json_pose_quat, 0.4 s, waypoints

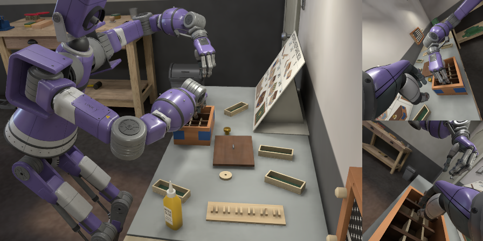R 459 130 918, -2 28 -96, -3 96 28, 3, tips 16 38 125, 24 57 125, 7 57 125, -10 43 56. L 478 237 1043, 8 -15 -99, -49 86 -17, 22, tips 15 -29 124, 24 -65 125, 6 -66 125, -10 -40 66. Base. Camera 688 -1031 1507, -22 86 -46, 98 21 -6
{"right": {"position": [0.459, 0.130, 0.918], "rotation": [0.007, 0.014, -0.990, -0.141], "gripper": 0.003, "thumb": [0.016, 0.038, 0.125], "index": [0.024, 0.057, 0.125], "middle": [0.007, 0.057, 0.125], "ring": [-0.010, 0.043, 0.056]}, "left": {"position": [0.478, 0.237, 1.043], "rotation": [0.022, -0.255, 0.963, -0.084], "gripper": 0.022, "thumb": [0.015, -0.029, 0.124], "index": [0.024, -0.065, 0.125], "middle": [0.006, -0.066, 0.125], "ring": [-0.010, -0.040, 0.066]}, "base": [0.000, 0.000, 0.000]}

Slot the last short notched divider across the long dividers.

{"right": {"position": [0.460, 0.128, 0.918], "rotation": [0.007, 0.014, -0.990, -0.140], "gripper": 0.014, "thumb": [0.016, 0.032, 0.125], "index": [0.024, 0.062, 0.125], "middle": [0.007, 0.062, 0.125], "ring": [-0.010, 0.042, 0.061]}, "left": {"gripper": 0.023, "index": [0.023, -0.066, 0.125], "middle": [0.006, -0.065, 0.125], "ring": [-0.010, -0.041, 0.066]}}
